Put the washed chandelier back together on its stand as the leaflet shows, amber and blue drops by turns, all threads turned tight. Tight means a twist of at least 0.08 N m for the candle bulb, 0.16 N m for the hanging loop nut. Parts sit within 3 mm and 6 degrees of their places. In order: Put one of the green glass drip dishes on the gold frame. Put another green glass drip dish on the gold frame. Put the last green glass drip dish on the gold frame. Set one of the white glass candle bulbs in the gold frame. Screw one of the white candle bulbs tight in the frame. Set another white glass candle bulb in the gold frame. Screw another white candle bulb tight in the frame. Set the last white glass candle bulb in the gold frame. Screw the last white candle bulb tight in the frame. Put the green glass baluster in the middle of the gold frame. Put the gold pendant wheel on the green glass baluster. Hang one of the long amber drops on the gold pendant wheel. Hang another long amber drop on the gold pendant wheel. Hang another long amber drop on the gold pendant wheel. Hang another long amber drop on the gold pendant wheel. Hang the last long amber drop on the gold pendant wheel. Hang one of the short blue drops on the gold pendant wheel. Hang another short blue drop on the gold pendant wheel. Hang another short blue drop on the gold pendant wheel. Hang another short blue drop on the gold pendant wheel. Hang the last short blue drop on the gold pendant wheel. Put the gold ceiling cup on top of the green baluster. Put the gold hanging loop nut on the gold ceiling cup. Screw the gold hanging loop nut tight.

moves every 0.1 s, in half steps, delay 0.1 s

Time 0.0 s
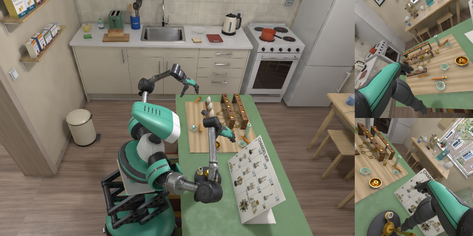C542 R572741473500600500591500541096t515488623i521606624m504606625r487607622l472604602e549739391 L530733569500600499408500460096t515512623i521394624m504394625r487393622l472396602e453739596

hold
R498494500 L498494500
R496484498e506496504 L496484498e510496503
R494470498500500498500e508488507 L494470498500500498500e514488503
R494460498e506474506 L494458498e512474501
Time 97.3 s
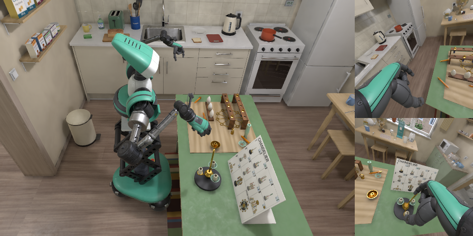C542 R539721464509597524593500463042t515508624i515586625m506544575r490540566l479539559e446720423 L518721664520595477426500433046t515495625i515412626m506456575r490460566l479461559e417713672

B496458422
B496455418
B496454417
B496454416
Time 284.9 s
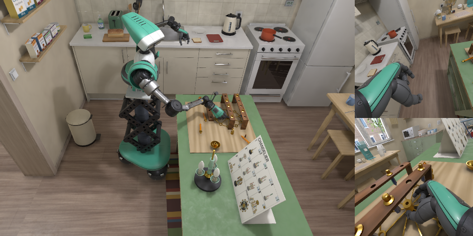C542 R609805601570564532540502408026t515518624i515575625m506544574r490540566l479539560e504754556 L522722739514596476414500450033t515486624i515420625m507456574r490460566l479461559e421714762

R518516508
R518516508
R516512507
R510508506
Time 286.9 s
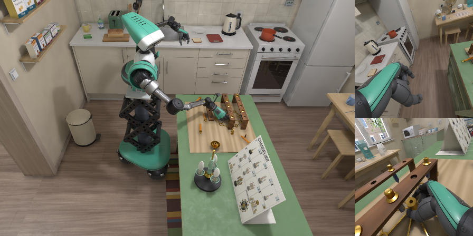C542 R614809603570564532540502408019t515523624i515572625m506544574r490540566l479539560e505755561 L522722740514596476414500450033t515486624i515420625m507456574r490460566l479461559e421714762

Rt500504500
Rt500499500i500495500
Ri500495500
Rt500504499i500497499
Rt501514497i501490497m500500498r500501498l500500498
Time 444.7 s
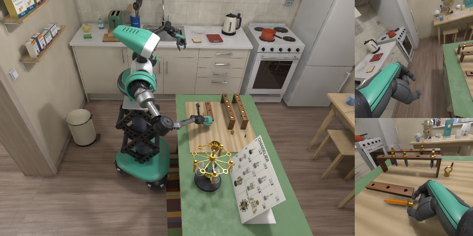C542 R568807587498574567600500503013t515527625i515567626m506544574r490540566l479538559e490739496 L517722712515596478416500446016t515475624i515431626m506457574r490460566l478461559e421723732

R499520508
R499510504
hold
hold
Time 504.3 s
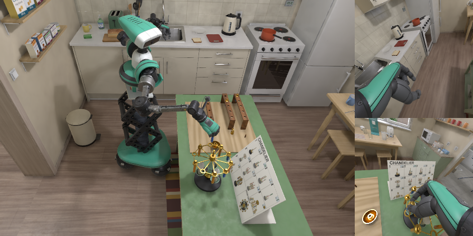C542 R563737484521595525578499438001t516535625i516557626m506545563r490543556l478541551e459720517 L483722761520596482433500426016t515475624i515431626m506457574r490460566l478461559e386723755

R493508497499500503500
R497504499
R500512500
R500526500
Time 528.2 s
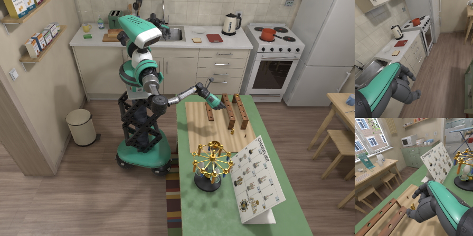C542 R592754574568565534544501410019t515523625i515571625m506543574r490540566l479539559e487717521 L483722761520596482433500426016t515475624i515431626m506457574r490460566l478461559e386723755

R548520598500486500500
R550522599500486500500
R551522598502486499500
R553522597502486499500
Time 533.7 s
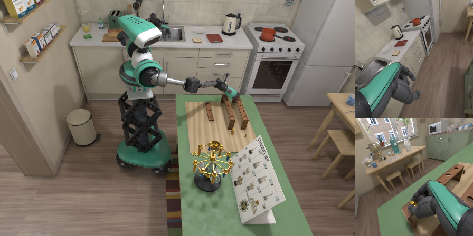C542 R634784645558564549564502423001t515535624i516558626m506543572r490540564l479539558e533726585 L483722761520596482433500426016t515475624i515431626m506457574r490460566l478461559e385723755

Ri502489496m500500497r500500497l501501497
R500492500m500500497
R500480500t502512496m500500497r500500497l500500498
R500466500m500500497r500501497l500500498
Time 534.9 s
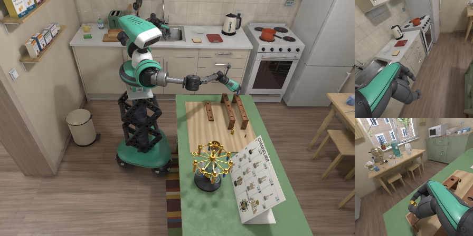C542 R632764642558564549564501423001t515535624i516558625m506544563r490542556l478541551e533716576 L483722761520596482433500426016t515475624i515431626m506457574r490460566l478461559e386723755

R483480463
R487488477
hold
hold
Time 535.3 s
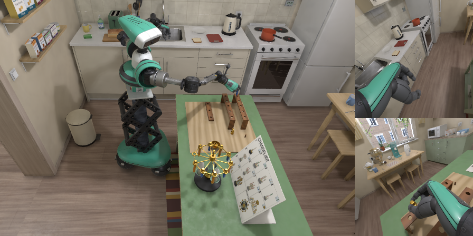C542 R630761637558564549564501423001t515535624i516558625m506545563r490543556l478542550e531714569 L483722761520596482433500426016t515475624i515431626m506457574r490460566l478461559e385723755

hold
hold
R494494487
R487488473
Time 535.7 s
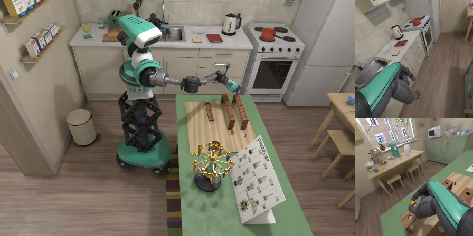C542 R630761636558565549564502423001t515535624i516558625m506545563r490543556l478542550e531714569 L483722761520596482433500426016t515475624i515431626m506457574r490460566l478461559e385723755

R476478453500506500500
R467472440500510500500e479482447
R457466425500516500500e472482437
R451464412500520500500e463480431
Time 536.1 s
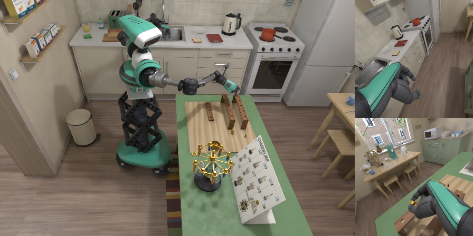C542 R624756625562564546559501419001t515535624i516558625m506545563r490543556l478542550e527711558 L483722761520596482433500426016t515475624i515431626m506457574r490460566l478461559e386723755

R447466406500524500500
R447460403500524500500
R443470401500524500500
R445470400500526500500
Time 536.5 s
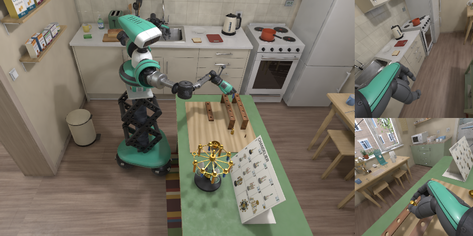C542 R613749605568564535545501411001t515535624i516558625m506545563r490543556l478542550e518709544 L483722761520596482433500426016t515475624i515431626m506457574r490460566l478461559e385723755

R446470401500528500500
R446470401501528502500
R444472402499528503500
R443472401498528501500
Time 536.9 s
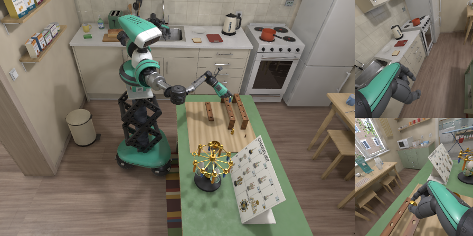C542 R602743584573564522527502404001t515535624i516558625m506545563r490543556l478542550e507711532 L483722761520596482433500426016t515475624i515431626m506457574r490460566l478461559e385723755

R443474401500528500500
R445476400500528500500
R445476400500530500500
R445478400498530501500
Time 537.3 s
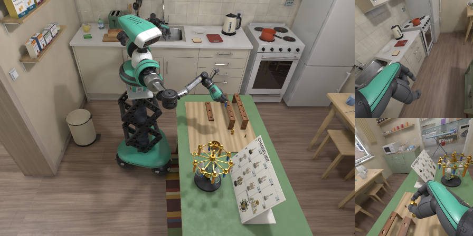C542 R591738564576564508508502400001t515535624i516558625m506545563r490543556l478542550e494713524 L483722761520596482433500426016t515475624i515431626m506457574r490460566l478461559e385723755

R445478400498530501500t503511497
R443480401500530500500e437522477
R443480401500530500500e439528481 Le506506501
R445484400500530500500
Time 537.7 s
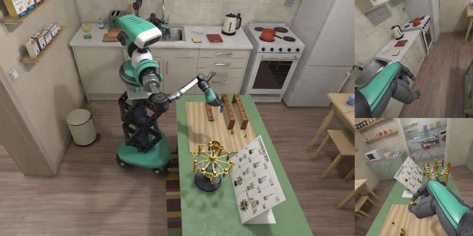C542 R579734543576564492488502401001t516535624i516558625m506545563r490543556l478542550e481717519 L483722761520596482433500426016t515475624i515431626m506457574r490460566l478461559e386724755

R445482400500528500500
R442486399498528501500
R443486401498528501500
R443488401500530500500e450520497
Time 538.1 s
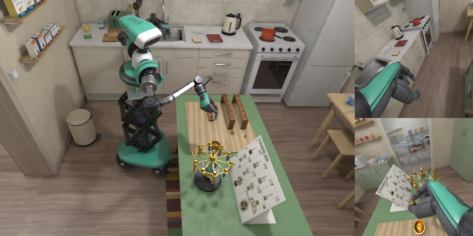C542 R568731522573564477469502405001t516535624i516558625m506545563r490543556l478542550e469721517 L483722761520596482433500426016t515475624i515431626m506457574r490460566l478461559e386723755

R445490400500530500500e454522500
R445492400500528500500
R445494400498526501500
R443496401500526500500
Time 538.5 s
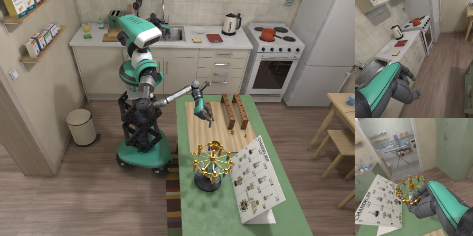C542 R556730501567565464451502413001t516535624i516558625m506545563r490543556l478542550e459724517 L483722761520596482433500426016t515475624i515431626m506457574r490460566l478461559e385723755

R443500401499526498500
R443502401499526498500
R444510402498524501500e467510505
R448514407500522500500e470512506
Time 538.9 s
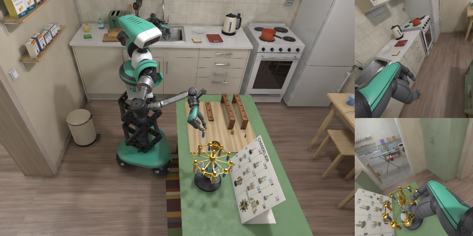C542 R545730480560564453437502422001t516535624i516558625m506545563r490543556l478542550e451726518 L483722761520596482433500426016t515475624i515431626m506457574r490460566l478461559e385723755

R457522421500518500500e477514506
R465526437499512498500t501512496e477508506
R476530461
R487526480498502501500
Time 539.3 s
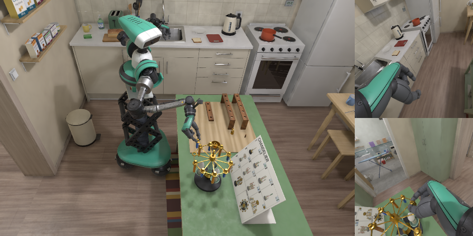C542 R538735467556564448430502428001t516535624i516558625m506545563r490543556l478542550e448728519 L483722761520596482433500426016t515475624i515431626m506457574r490460566l478461559e386723755

R496518493
R499506498500502500500
hold
hold
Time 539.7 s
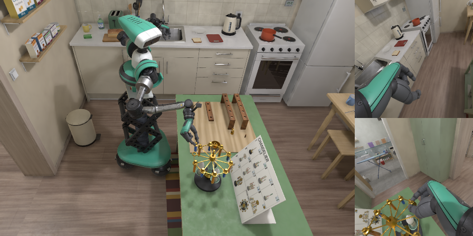C542 R537738465555564447430502429001t516535624i516558625m506545563r490543556l478542550e446728519 L483722761520596482433500426016t515475624i515431626m506457574r490460566l478461559e385723755

hold
R500508500
R500520500499500503500
R500528500
R502528499
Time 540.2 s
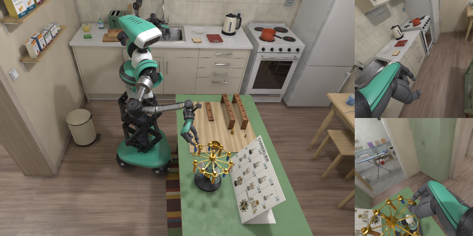C542 R537741465555565447430501429001t516535624i516558625m506545563r490543556l478542550e446728519 L483722761520596482433500426016t515475624i515431626m506457574r490460566l478461559e385723755

R500526500
R500522500
R498514501
hold
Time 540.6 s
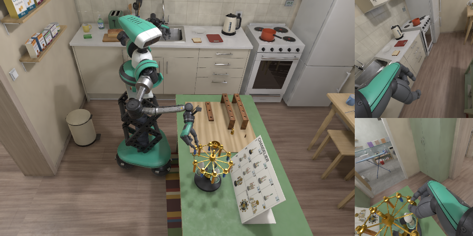C542 R537746465554565447430501429001t516535624i516558625m506545563r490543556l478542550e445729520 L483722761520596482433500426016t515475624i515431626m506457574r490460566l478461559e385723755

hold
hold
Rt501511497i502488496
hold
hold
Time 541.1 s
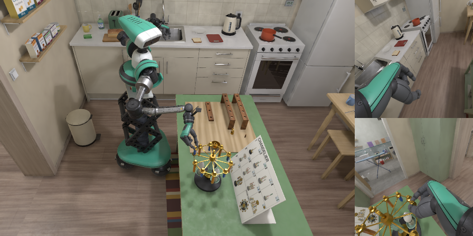C542 R537746465555565447430501429001t516535624i516558625m506545563r490543556l478542550e445729520 L483722761520596482433500426016t515475624i515431626m506457574r490460566l478461559e386723755

R500510500501500502500
R500522500
R501534502503500501500
R500536500
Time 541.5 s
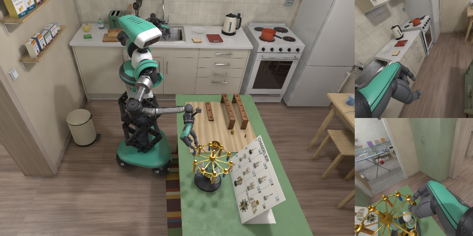C542 R537748465554565447430501429001t516535624i516558625m506545563r490543556l478542550e445729520 L483722761520596482433500426016t515475624i515431626m506457574r490460566l478461559e386723755

R500532500
R500526500
R498516501
hold
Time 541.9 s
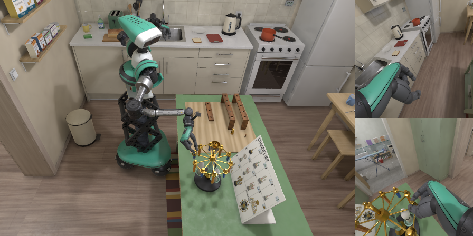C542 R537755465554566448430501429001t516535624i516558625m506545563r490543556l478542550e445729520 L483722761520596482433500426016t515475624i515431626m506457574r490460566l478461559e385723755

R500500500
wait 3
R500500500
R500502500
R500504500
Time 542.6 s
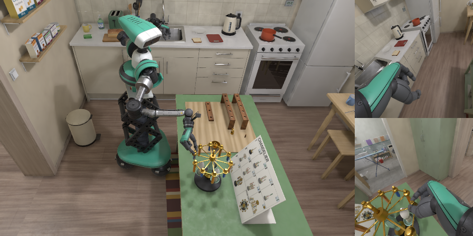C542 R537756465554566448430501429001t516535624i516558625m506545563r490543556l478542550e445729520 L483722761520596482433500426016t515475624i515431626m506457574r490460566l478461559e386723755

R500506500
hold
hold
hold
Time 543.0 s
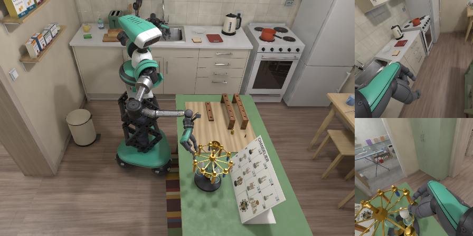C542 R537757465554566448430501429001t516535624i516558625m506545563r490543556l478542550e445729520 L483722761520596482433500426016t515475624i515431626m506457574r490460566l478461559e386723755

Rt500506498i500494498
Rt499500500i500499500
Rt500499500i500501500
Rt500499500i500502500
Rt501498500i500502500
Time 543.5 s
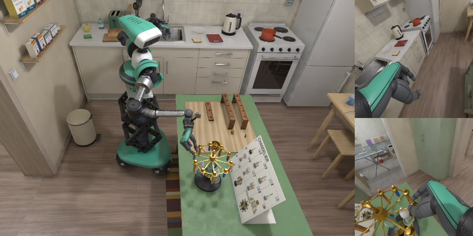C542 R537757465554566448430501429004t515533625i516560626m506545563r490543556l478542550e445729520 L483722761520596482433500426016t515475624i515431626m506457574r490460566l478461559e386723755

Rt501497500i500503500
Rt500492500i499508500m500498503r500498504l500499503
Rt499492500i499509500m500497505r500499503
Rm500499507r500498507l501498506
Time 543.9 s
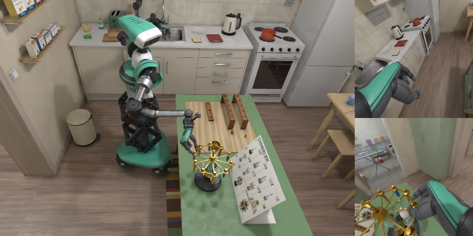C542 R537757465554566448430501429013t515527625i515567626m506543566r490542558l478541553e445729520 L483722761520596482433500426016t515475624i515431626m506457574r490460566l478461559e386723755

Rm500500504r500500504l501499503
Rm500500503r500500504l501498503
Rm500500502r500500502l501499503
Rm500500502r500500502
Rm500500502r500500502
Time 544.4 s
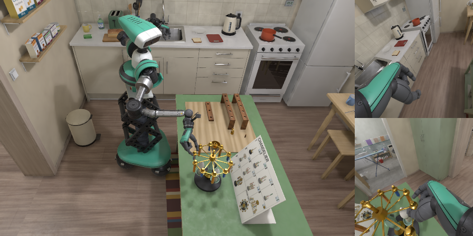C542 R537757465554566448430501429017t515524625i515570626m506542571r490541564l479539558e445729520 L483722761520596482433500426016t515475624i515431626m506457574r490460566l478461559e386723755

R497492502m500500502l500500501
R493480507r500499501
R489466512m500501502
R486458519r500499501
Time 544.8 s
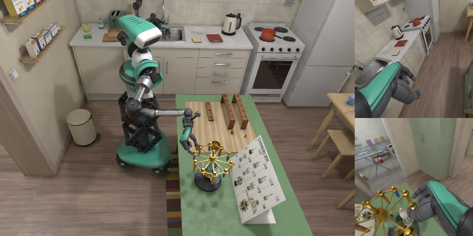C542 R535753467554566448430501429017t515524625i515570626m506542573r490541565l479539559e443729520 L483722761520596482433500426016t515475624i515431626m506457574r490460566l478461559e386723755

R492466534501496502500e491506504
R500484550503492505500
R513502570507486507500
R526516586509480511500
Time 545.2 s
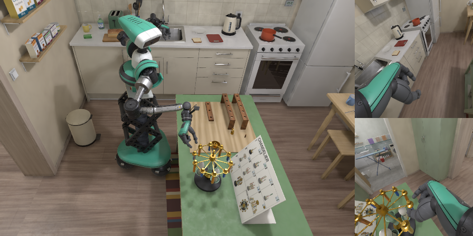C542 R535749477555568452433501425018t515524625i515570626m506543574r490540566l479539559e442730521 L483722761520596482433500426016t515475624i515431626m506457574r490460566l478461559e386723755

R538528593512476514500
R547536591511474517500
R556544590513472520500
R562548586514472522500
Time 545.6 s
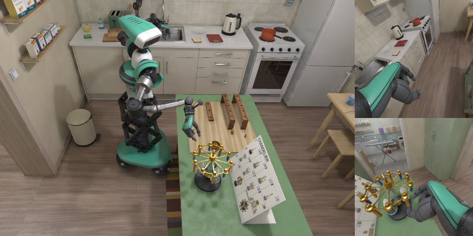C542 R543755494555576465445501416018t515524625i515570626m506543574r490540566l479539559e446728519 L483722761520596482433500426016t515475624i515431626m506457574r490460566l478461559e386723755

R567550578513472523500e570488489
R571554570512470525500e579484493
R575556565513470527500e587478497
R577560561512472528500e596474503
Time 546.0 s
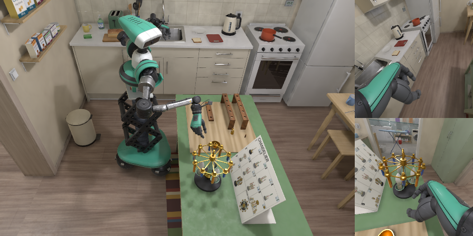C542 R558768512544588485466501406018t515524625i515570626m506543574r490540566l479539559e464724517 L483722761520596482433500426016t515475624i515431626m506457574r490460566l478461559e386723755

R578564556511474527500
R577570550508476526500
R567568539506480523500
R555562528503486515500
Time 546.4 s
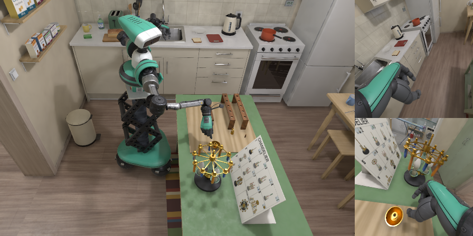C542 R573782522529596495481501402018t515524625i515570626m506543574r490540566l479539559e485718521 L483722761520596482433500426016t515475624i515431626m506457574r490460566l478461559e385723755

R537552516503492508500
R522540507
R508526502
R504510499
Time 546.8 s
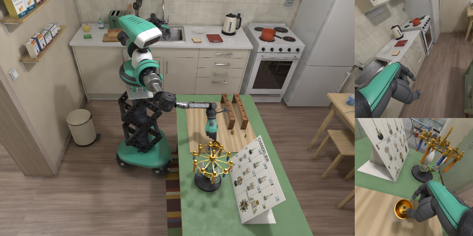C542 R578791525525597497485501401018t515524625i515570626m506543574r490540566l479539559e494716524 L483722761520596482433500426016t515475624i515431626m506457574r490460566l478461559e385723755

hold
hold
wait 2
R501510502
R505522504
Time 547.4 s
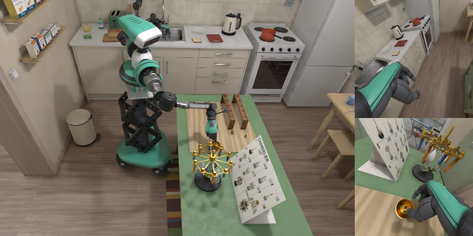C542 R579792525526597498485502401018t515524625i515570626m506543574r490540566l479539559e494716524 L483722761520596482433500426016t515475624i515431626m506457574r490460566l478461559e385723755

R508536504
R509544503501500497500
R508544502
R504538499e517512511
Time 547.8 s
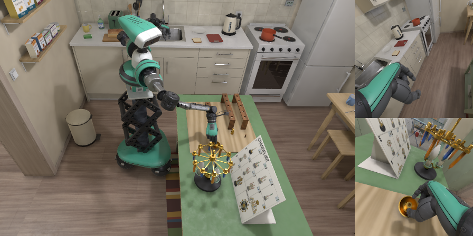C542 R580800526527596498485502401018t515524625i515570626m506543574r490540566l479539559e499716527 L483722761520596482433500426016t515475624i515431626m506457574r490460566l478461559e385723755

R503530501e513514508
R502522499
R503510501
R500504500
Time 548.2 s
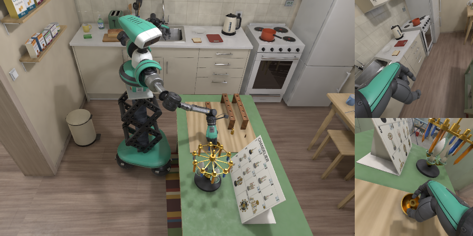C542 R581805526527596498485502401018t515524625i515570626m506543574r490540566l479539559e501718528 L483722761520596482433500426016t515475624i515431626m506457574r490460566l478461559e386723755

hold
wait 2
Rt500504500i500495500
Rt500506500i500493500
Rt500506500i500493500
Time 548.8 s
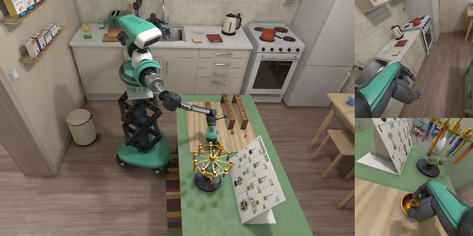C542 R581805526527596498485502401015t515526625i515568626m506543574r490540566l479539559e501718528 L483722761520596482433500426016t515475624i515431626m506457574r490460566l478461559e386723755

Rt500505500i500493500
Rt500505500i500499500
Rt500503500i500500499
Rt501507498i502491497r500500499
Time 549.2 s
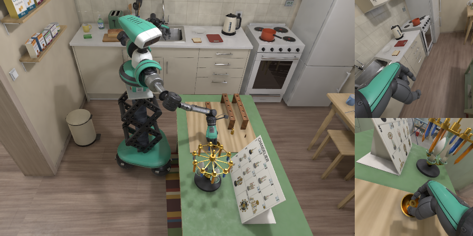C542 R581805526527596498485502401008t515531625i515564626m506543574r490540566l479539559e501718528 L483722761520596482433500426016t515475624i515431626m506457574r490460566l478461559e386723755

Rt501512496i502483495m500500497r500500497l501501498
Rt502517494i503479493
Ri503481494m500500497r500500497l501501497
R500496500t502518494m500500497r500500497
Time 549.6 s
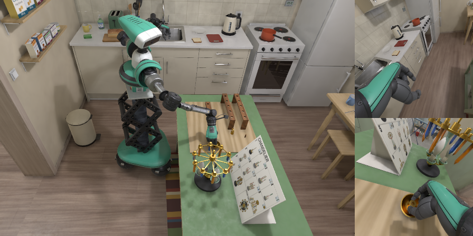C542 R581805526527596498485502401006t515531625i515561625m507543571r490540563l479540557e501718528 L483722761520596482433500426016t515475624i515431626m506457574r490460566l478461559e386723755

R500486500m500500497l500500498
R500474500m500500497r500500497l500500498
R497462499
R495456496m500500497r500501497l500501498
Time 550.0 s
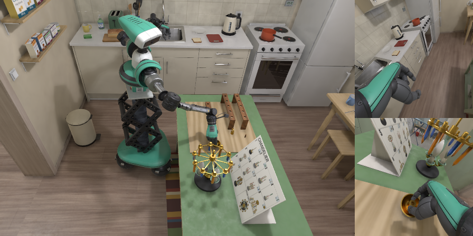C542 R581801526527596498485502401006t515532624i516561626m507543568r490540560l479540554e499717527 L483722761520596482433500426016t515475624i515431626m506457574r490460566l478461559e386723755

R494460494
R497468495m500500497r500501497l500501498
R498484497
Rm500501498r500501498l500501498
